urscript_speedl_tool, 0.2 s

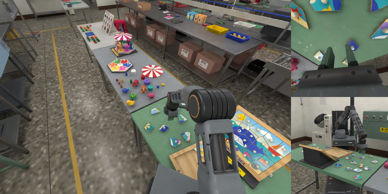R 166 691 457, 0 100 0, 14 0 -99, 34. Base. Camera 776, 0 74 68, 100 0 0

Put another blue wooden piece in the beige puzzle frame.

speedl(in_tool([-0.128, -0.196, 0.000, 0.00, -0.01, -0.04]), a=5)
rq_move(164)
set_base([0.000, 0.000, 0.00])
